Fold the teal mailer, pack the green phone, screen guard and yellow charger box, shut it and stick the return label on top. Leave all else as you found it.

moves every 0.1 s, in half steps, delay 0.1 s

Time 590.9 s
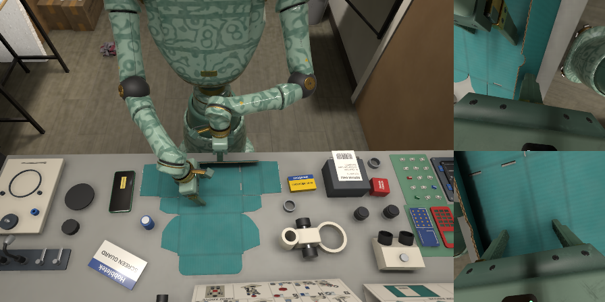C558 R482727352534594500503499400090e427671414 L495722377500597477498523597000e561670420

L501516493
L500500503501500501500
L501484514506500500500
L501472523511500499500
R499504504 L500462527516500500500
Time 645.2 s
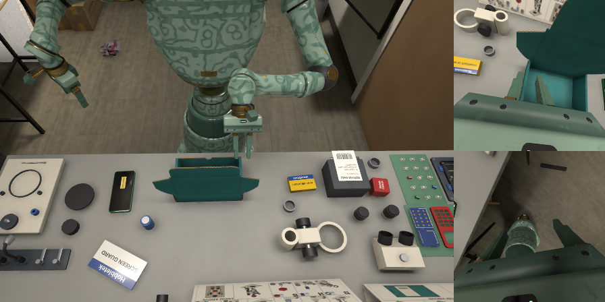C558 R366693426500600499424501565093e356641498 L513693363502574433400500497026e578667425

hold
R500500500
hold
B500499505
B500497515
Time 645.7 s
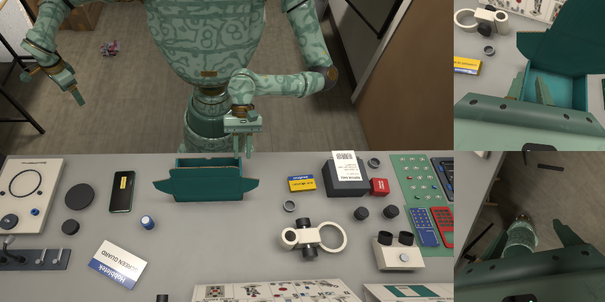C558 R364693427499600499424500565093e357643499 L513693363502574433400500497026e578667425

B500494527
B500491538
B500489549
B500488558
B500486566
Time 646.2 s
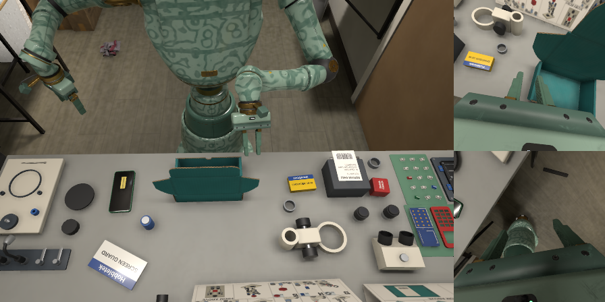C558 R367693414499600499417500556093e353643485 L523693367510574434401500486026e580667436

B500484572
R500500500 B500483577
B500483579
B500483580
B500483579
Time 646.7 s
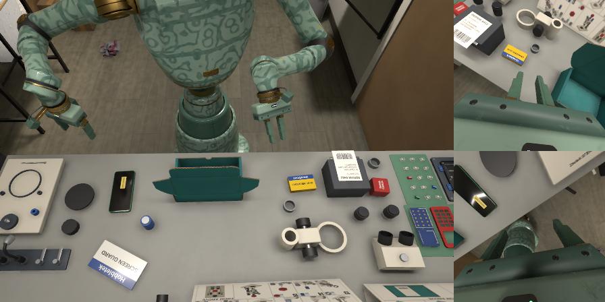C558 R382693385499600499405500532093e349643449 L544693381527574439408500460026e582667463

B500483576
B500484571
B500486565
B500488556
B500490547
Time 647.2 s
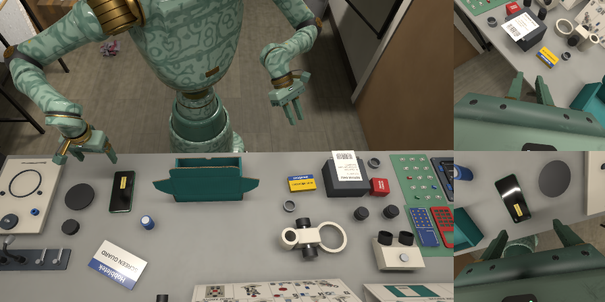C558 R404693360500600499400500506093e355643413 L561693400542574448423500437026e575667489

B500492537
B500495525
B500497513
hold
hold
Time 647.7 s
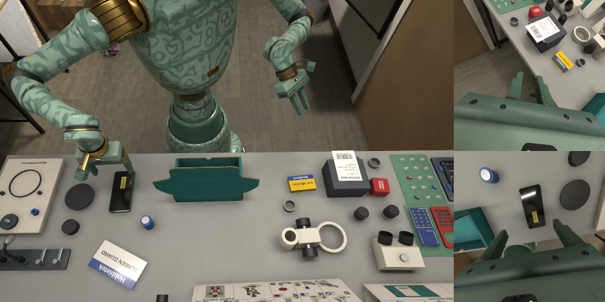C558 R416693352500600499400500494093e361643398 L567693410548574454431500428026e570667500

R499506501 B500500500
R494544500
R491584498
R489604498501500499500e523564534
R489606498e529568536
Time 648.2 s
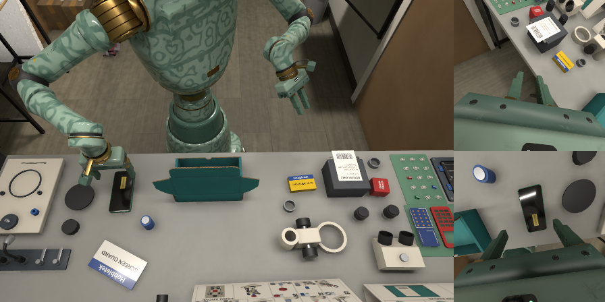C558 R415702351500600500400500494093e363648401 L567693410548574454431500428026e570667500

R493600499e532562533
R497588500e530552526
R499560501
R499532501
R500512500
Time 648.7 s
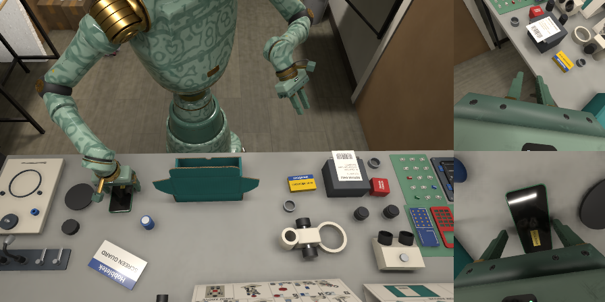C558 R413726351500600501400500494093e370662408 L567693410548574454431500428026e570667500

hold
hold
hold
R499500501500500500460
R499500501500500500460
R500500500500500500460
